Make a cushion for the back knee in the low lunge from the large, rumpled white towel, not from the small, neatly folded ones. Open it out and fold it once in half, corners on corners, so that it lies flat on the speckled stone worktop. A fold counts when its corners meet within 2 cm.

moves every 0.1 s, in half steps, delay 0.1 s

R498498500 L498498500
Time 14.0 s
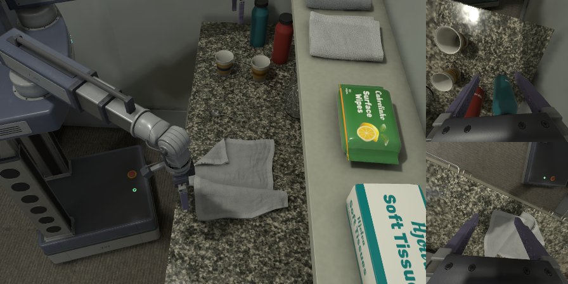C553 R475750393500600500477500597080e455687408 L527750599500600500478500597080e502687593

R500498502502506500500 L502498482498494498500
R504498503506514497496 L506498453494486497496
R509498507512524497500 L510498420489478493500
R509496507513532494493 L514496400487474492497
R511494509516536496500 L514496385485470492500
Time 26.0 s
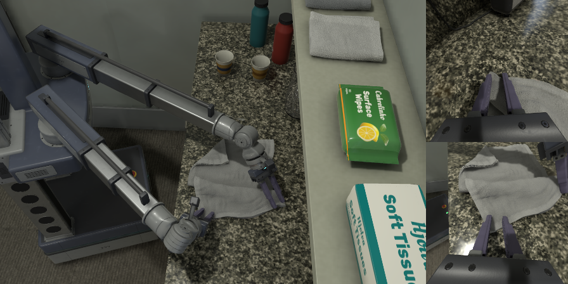C553 R492790398530570565591500458022e457746376 L550789403541570442418501442023e503746454

R506498503498500500490 L494500501500500502490
R502498504498500500493
R500500504498500500494 L498498500500500500492
R500500502 L500498500500500500493
hold
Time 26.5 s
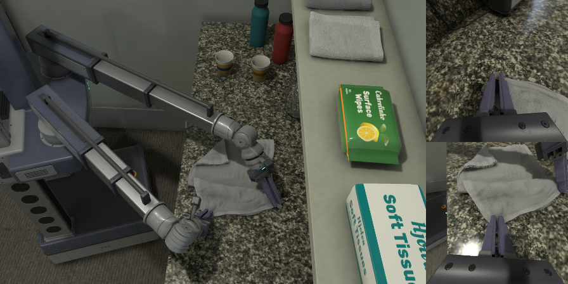C553 R493789398530570565591500458005e457745376 L549789403541570442418500443005e502745454

L502500502
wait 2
R500494502 L502494502
R500482502e500482500 L502482502e502482498
R500462502e500466500 L502462502e502466500
R498446502e500452498 L502446502e500452500
R496440502e498446498 L500440502e500446500
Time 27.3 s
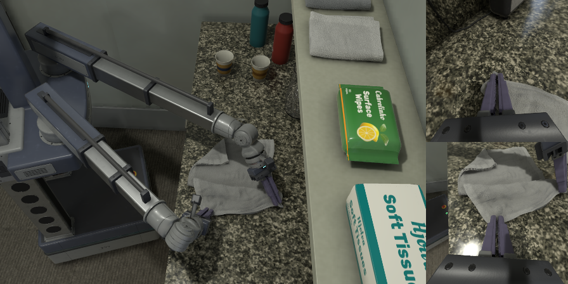C553 R494784398530570565591500458005e457740377 L549784403541570442418500443004e503740454

R496448502e500452500 L500448502e502452498
R498464502e500466498 L500464502e500466498
hold
hold
hold
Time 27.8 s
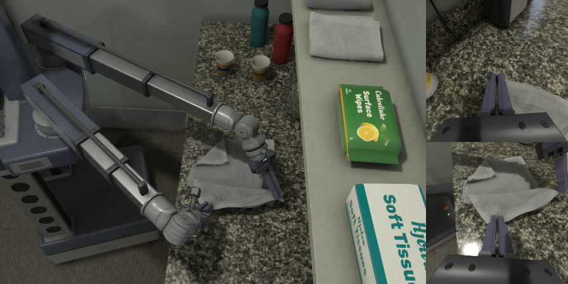C553 R493778398530570565591500458005e457733377 L549778403541570442418500443004e503733454

R498496500 L500496502
hold
hold
R498484502508504497500 L500482502493500495500
R500470502515510494500 L498468500487500490500
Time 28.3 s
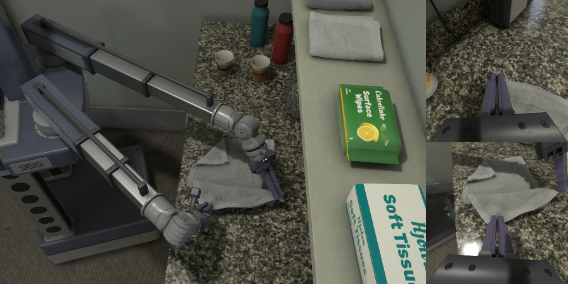C553 R494777398531569565590500457005e457733376 L549777403541569441418500443004e502733454

R500454502523514489500 L494452501478500485500
R500444504527516487500 L492440501473500481500
R499434504530518482500 L492428503469502478500
R499428506532516480500 L492422503467506478500
R499424504532516480500 L492416501465510478500
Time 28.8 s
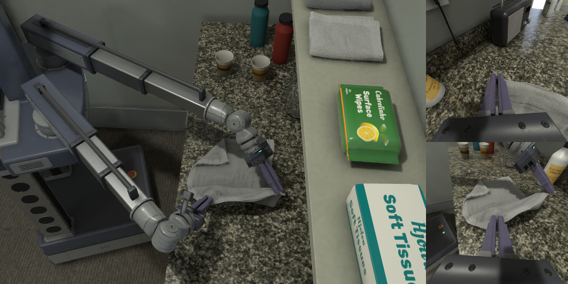C553 R494765399547550573584500446005e448733373 L548764403549549428417500444004e496733462

R499422506532516480500 L492414501465512478500
R495420507530516478500 L490412501465514478500
R493418507529514476500 L490410501465514478500
R491414509529512476500 L490408501463510478500
R489412509531508476500 L490406501463506480500
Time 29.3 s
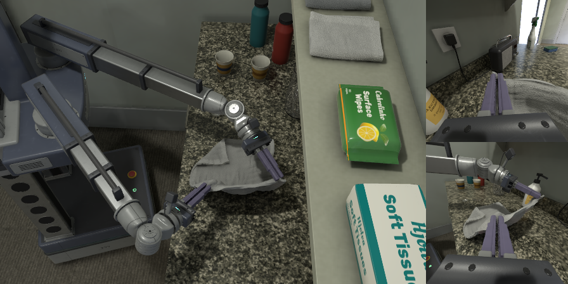C553 R493747400562522576578500437005e439733373 L546745403547518414412500452003e495733470

R485410510531504474500 L488402499461504481500
R485410510531500474500 L488400499461502479500
R487410510529500474500 L488400499461500479500
R487410510531498474500 L488402499461500479500
R487410510531496474500 L488402501461500481500
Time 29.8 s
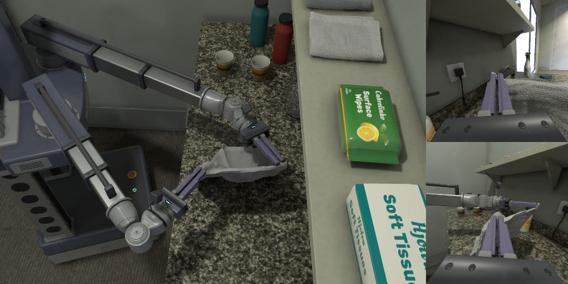C553 R490727402564490576577500436005e435733375 L543724403546484413411500453004e493733470

R489412509531492476500 L490404501461500481500
R491414509531488476500 L490406501461500481500
R491416509531484476500 L490408501461502481500
R491418509532484478500 L490410501461504481500
R491422509530488478500 L490414501461506481500
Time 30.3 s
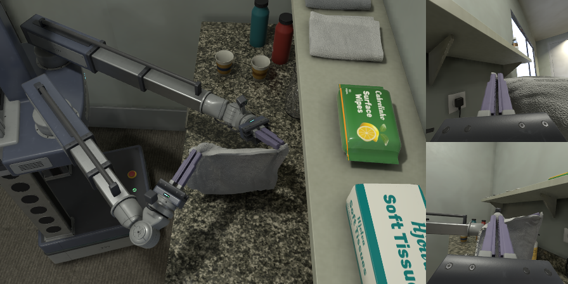C553 R487709404552460576583500444005e440733377 L541703402540451422411500454004e495733465

R491430509528494480500 L490422501464508482500
R491436507526498483500 L492430503466510484500
R493444507524498485500 L494440503468512486500
R495454505521500487500 L494450503474512487500
R495464507517500490500 L494462503479510491500
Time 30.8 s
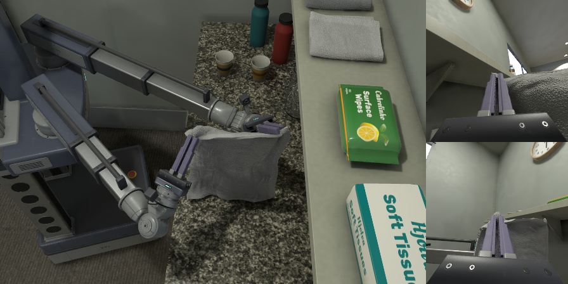C553 R486695405543439567584500446005e443733383 L540689402527428436408500462004e502733456

R495472505511500493500 L496470502483508494500
R496482502507500495500 L496480502490506497500
R498490502
hold
hold
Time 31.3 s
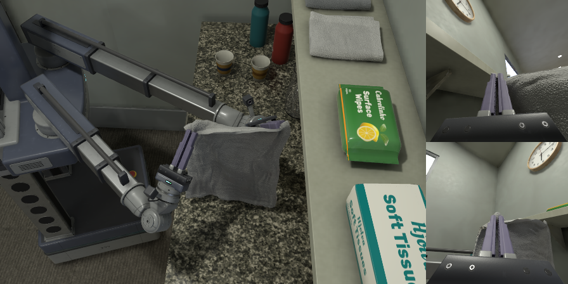C553 R485692405541434563584500446005e443733385 L539685402522423440406500466004e504733454

hold
hold
R499496504
hold
hold
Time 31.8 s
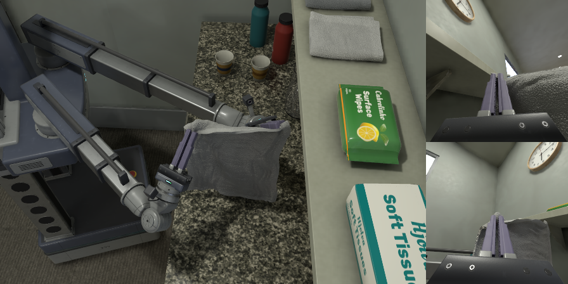C553 R485692405541434563584500446005e443733385 L539685402522423440406500466004e504733454

hold
hold
hold
hold
hold
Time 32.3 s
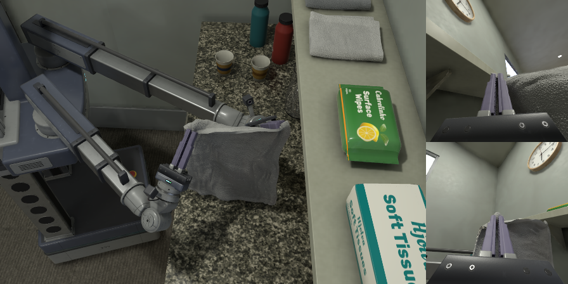C553 R485692405541434563584500446005e443733385 L539685402522423440406500466004e504733454

hold
hold
hold
R499504524496498502500 L501506522506500501500
R502516546491498505500 L501518544515500504500
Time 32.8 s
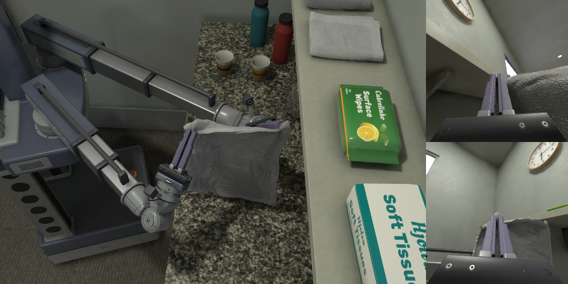C553 R486693406541434563584500446005e443733386 L539686403522424439406500466004e504733455

R502530568483500510500 L502532568523500509500
R501542576477500513500 L502546578529500510500
R502554578472500518500 L502558578536500514500
R503562574470500518500 L503566574538500513500
R503568570468500520500 L505574570540500515500
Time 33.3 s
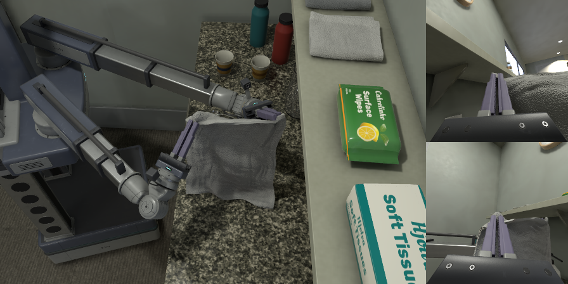C553 R486703422547451573584500446005e440733395 L540697419528442423406500466004e500733479

R502572564468500520500 L504578564540500515500
R502574562468500520500 L504580562540500515500
R501578560466500520500 L501582560540500515500
R502580562466498520500 L502586562540500515500
R502582564466498522500 L502588562540500515500
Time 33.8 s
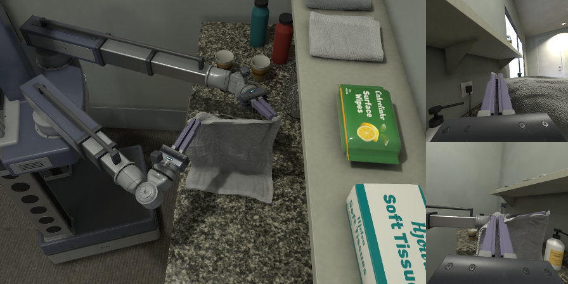C553 R487721437553480582584500446005e436733403 L541717434533473410406499466003e496733499

R502582568466500522500 L504590568540500513500
R503584570466500520500 L503590570540500513500
R503584572466500520500 L503590572540502513500
R503584572466500520500 L503592574540500515500
R501584574466500522500 L503592574540500515500
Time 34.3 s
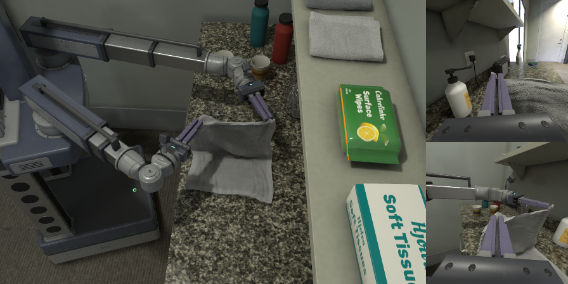C553 R488740453553511584584500446005e435733417 L542738450534506406406500466003e496733515

R501584574466498522500 L503592574542500515500
R501582574466496522500 L503590574542500515500
R503580574466494520500 L503588574540500515500
R504578578466490518500 L502584578540500515500
R502574582466484518500 L504580584538500513500
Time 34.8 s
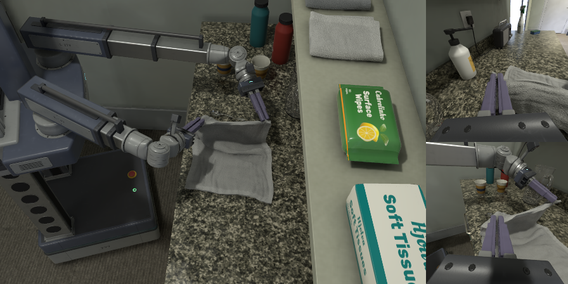C553 R489760471546542578586500449005e438733434 L542758467532540414406500465003e498733526

R503566588468484516500 L503572590536500512500
R503558590472486516500 L505562592534500512500
R503546586475492511500 L503550586528500511500
R501534576481496508500 L503538576523500509500
R500524564487498506500 L502528564517500506500
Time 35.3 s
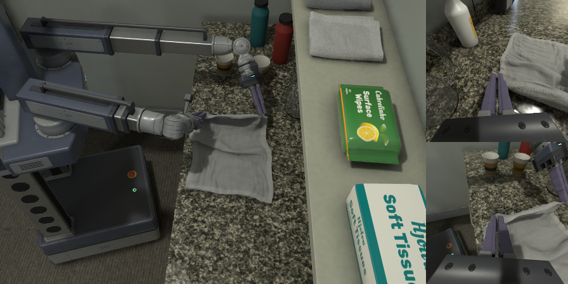C553 R490773490533563570591500458005e445733453 L544772487527562427406500465003e502733537

R500516552491500505500 L502518552513500504500
R502508530 L500510532
R500502514
hold
hold
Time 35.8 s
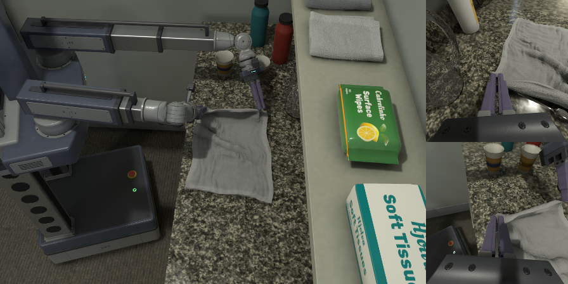C553 R490775497532567567591500458005e446733460 L544775494526567430406500465003e503733541

hold
R498484484508500497500 L498482482491500495500
R496466466517500492500 L497466460483500492500
R493450440525500489500 L493450430474500489500
R491442425529500486500 L493442410471500490500
R491440410529502486500 L491438394469500490500
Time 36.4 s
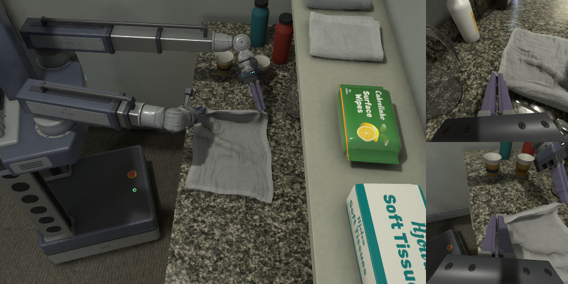C553 R490769490535557574590500457005e443733449 L543769486529557423406500465003e500733536

R490442404527508487500 L492440386471500490500
R490448401523514487500 L490448382475500491500
R492458398519520490500 L487456379481500492500
R491474396509522495500 L487474379
R491492396502524500500 L489490378
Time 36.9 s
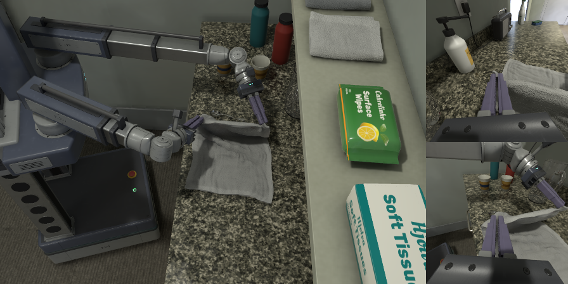C553 R488758467548539579586500449005e436733429 L541758458532539414406500465003e496733516

R492516398493522505500 L490514382506500503500
R492536402485520512500 L490534386517500506500
R493552406478512517500 L489550391525500509500
R493562412472506522500 L489560397531500510500
R494570416469502524500 L490568402536500512500
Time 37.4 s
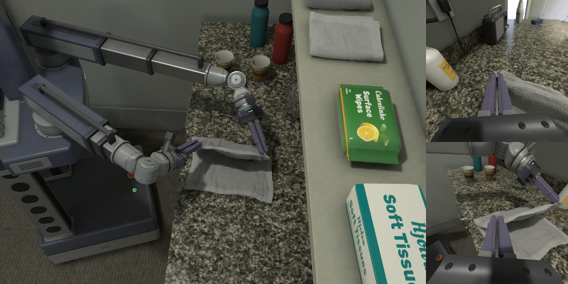C553 R486764443555549567577500437005e433733416 L539764431530550418406500466003e497733489

R495570426469502526500 L491568412538500513500
R495564440469500526500 L493562430536500514500
R496556454473500524500 L494554448534500512500
R496544468476500519500 L496544464528500511500
R497536478480500517500 L497534472523500509500
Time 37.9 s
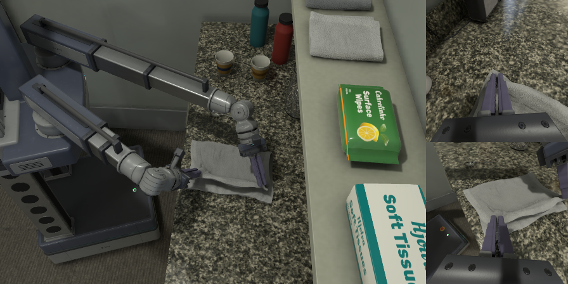C553 R485779427543573553577500436005e439733411 L537779413523573436406500466003e501733464

R498526484483500512500 L498524484519500506500
R499518490487500510500 L497518488515500504500
hold
R498502500496502502500
hold
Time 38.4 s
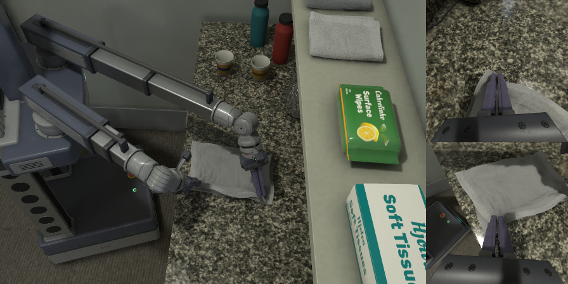C553 R485784424537581545577500436005e442733412 L536785409520582446406500466003e503733456

hold
hold
hold
R496502502496500502500 L506502499504500501500
R495506505495500505540 L512506497506500503540
R497506506495500505540 L512506497506500503540
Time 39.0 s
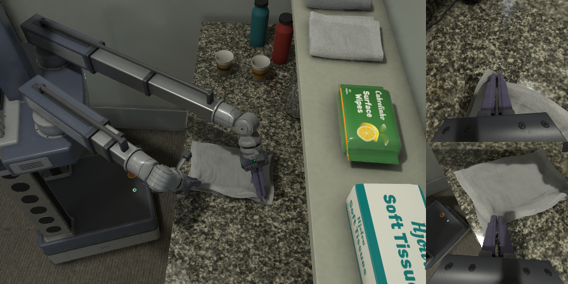C553 R484785424536583543577500436005e442733413 L537785408519583448406500466004e504733455

R499502504498500502540 L506502499502500502540
R498500502498500502540 L500498502502500500540
R498498502500500500540 L498498502500500500540
R500498502500500500533
R500494502502500498500 L498494502498500498500
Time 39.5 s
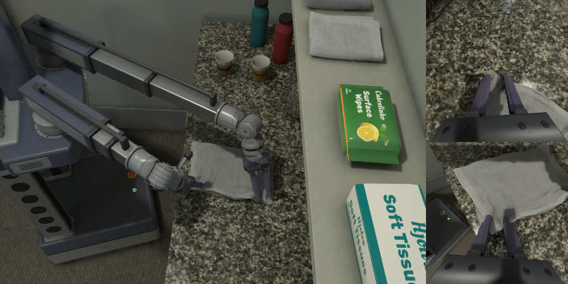C553 R484786425535584542576500436036e442733414 L538786408518584449406500466036e505733454

R498490500505500495500 L500488502494500497500
R498482500509500491500 L498480502487500496500
R498472500515500488500 L499472504481500494500
R496464499518500484500 L497464506477500491500
R493462495520500483500 L497462512477500491500
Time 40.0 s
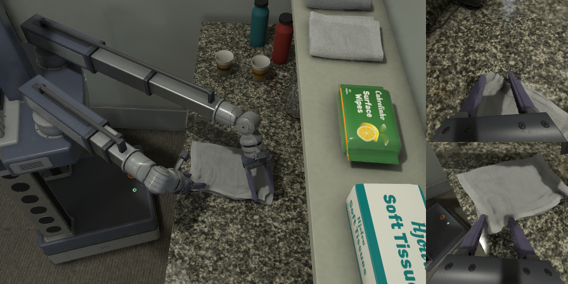C553 R484782424541577549577500436051e439733411 L538782409522577440406500466049e503733459

R489462489518500484500 L494462515477500491500
R484468484515500488500 L491466523481500494500
R481474480511500491500 L489474526485500494500
R486484486507500495500 L493484521492500497500
hold
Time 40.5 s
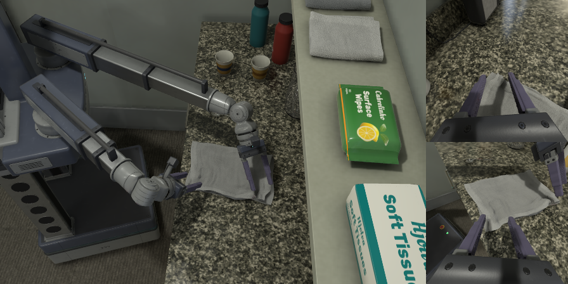C553 R480775420548567557576500435051e433733403 L536775413526567431406500466049e498733469

hold
hold
hold
R501500506498500500460 L500498498500492500460
R501502508498500500460 L501500496502482500460
R501504512496500502460 L503504492504472501460
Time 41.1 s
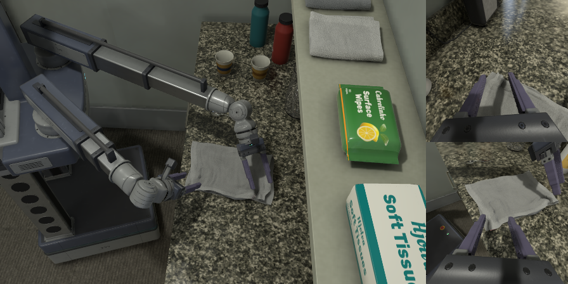C553 R481776421548567557576500436051e433733404 L536775413527567431407500463049e497733468

R501506512496500502500 L505506489504466503500
R502508514495500505500 L506510487506462503500
R502510514493500505500 L506512485507460505464
R502518514491500507500 L506516487511462507500
R501524512487500512460 L507522489513466510500
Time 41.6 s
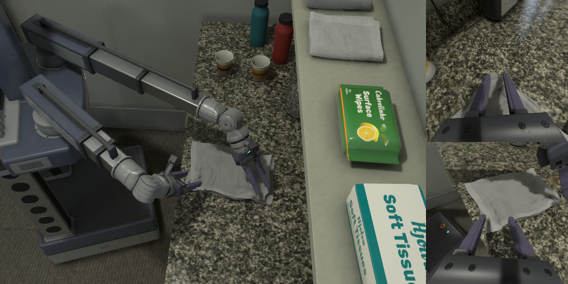C553 R481778423545571554576500436043e435733408 L538778410543571445421500439019e489733457

R501530508482500514468 L503530496518478514500
R501534506478500517500 L502534498518490518500
R500532502478500517500 L500532502519498520500
R500526502482500516500 L500526502516500518500
R500518500485500512500 L498520502514500514500
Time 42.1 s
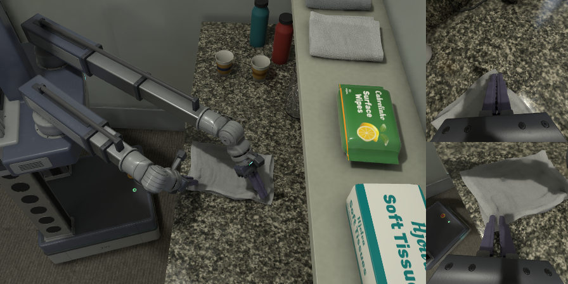C553 R481786425536583542576500436002e440733415 L538786408540583461430500429001e494733448

R498512500489500509500 L500512502509500509500
R494506503 L506506501507500505500
R489500507 L514500500
R485498508 L520498500
R485496508 L520494500498500500506
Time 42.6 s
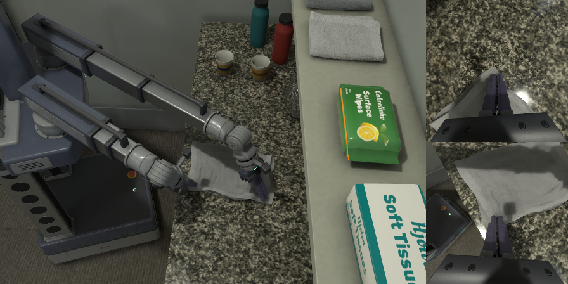C553 R480788425532587537577500436002e440733417 L540788408535587466430500429001e499733445

R491490505505500495500 L514488500493500495500
R497480504511500491507 L506480503489500489508
R498470500518500486500 L499470504484500484500
R496460499522500481519 L495460505479500480520
R493452493526500479500 L491450509477500477500
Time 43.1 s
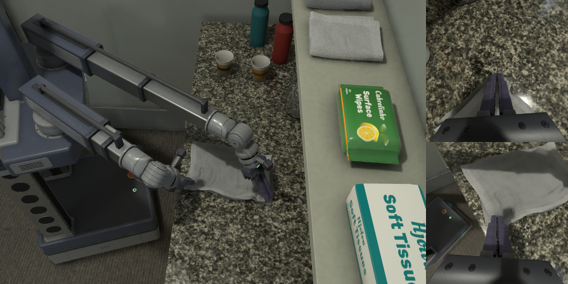C553 R479785425537582544576500436008e436733414 L542785408541582460430500429012e495733449

R489446489525500477521 L488446514475500475517
R484450484524500481500 L482448518477500477500
R482456482520500483514 L480456521481500480514
R484464482517500488500 L480464521486500486500
R484470484513500488507 L482470518488500487507
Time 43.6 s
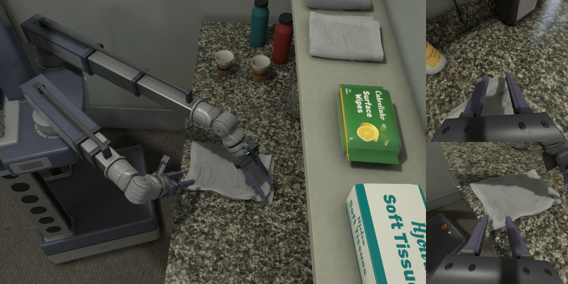C553 R476774422549565558576500436044e428733404 L539774412554565447430500429044e484733460

R486478486509500493500 L486476516491500491500
R489482489507500493500 L488480514493500493500
R495488495
hold
hold
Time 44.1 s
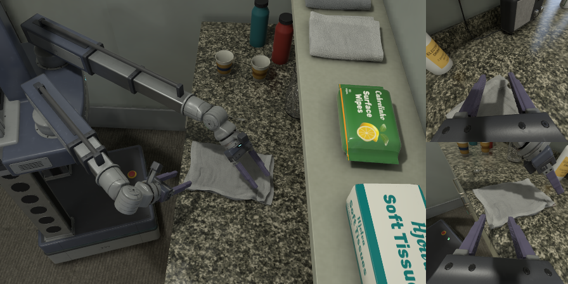C553 R473770419552559562576500435050e425733400 L536770414557559443430500429050e480733464

hold
R498498502
R498502502 L500502502
R498514502e500518498 L500514502e500518500
R500528502e502530498 L500528502e500530500
R500534502e502536498 L498532502e500536500
R500524502e502528498 L498524502e500528500
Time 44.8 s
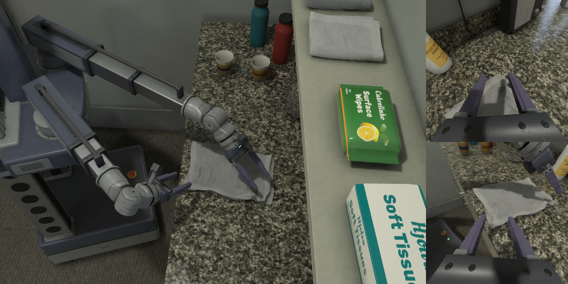C553 R473774419552559562576500435050e425738400 L536774414557559443430500429050e480738464

hold
hold
hold
hold
hold
R503500506500500500492 L501498496500506500492
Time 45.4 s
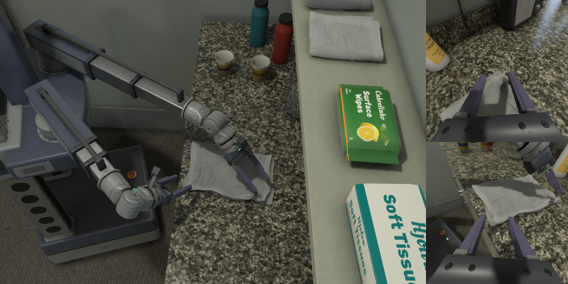C553 R473776419552559562576500435050e425739400 L536776414557559443430500429050e480739464

R507500509498500500480 L503500492500514500479
R512502513498500502500 L504502485502520502500
R516504514496500502471 L504502483502524502465
R518506516497500504500 L504504479502526504500
R518508516495500505481 L506506479504528503467
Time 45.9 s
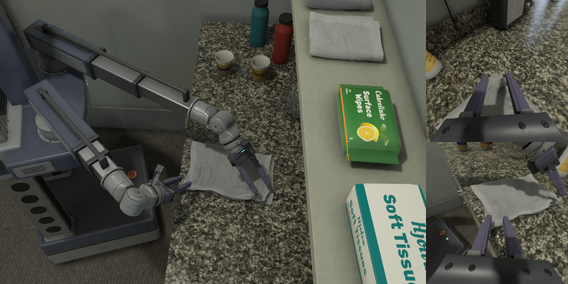C553 R476778421551560561576500436017e427739403 L537777411548560436420500441030e486739465

R516512516493500505500 L506512479509528505500
R514518516489500507500 L504520481511526507500
R509528511485500512500 L503528490517516510500
R505534505482500516500 L502534498522506511500
R500534500482500516500 L498534502522500511500
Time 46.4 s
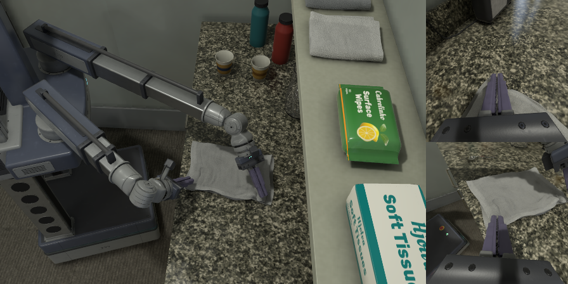C553 R479783424546569555576500436003e432739408 L538783407533570436411500454002e496739461

R498528500483500512500 L498528502519500510500
R498520502487500510500 L498520502515500508500
R500514502491500507500 L500514500511500507500
R500506502495500505500
R500500502496500502497
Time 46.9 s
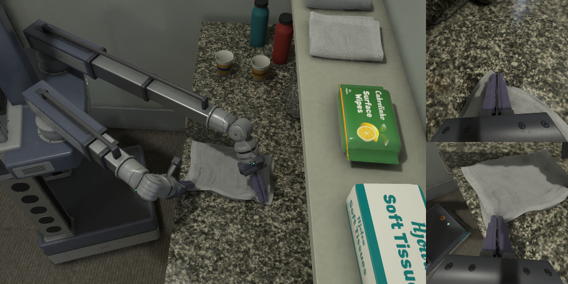C553 R479788424540578548577500436003e435739411 L538789407528578444411500454002e499739456

R498498502
hold
L498498502
R500498502500500500506
hold
hold
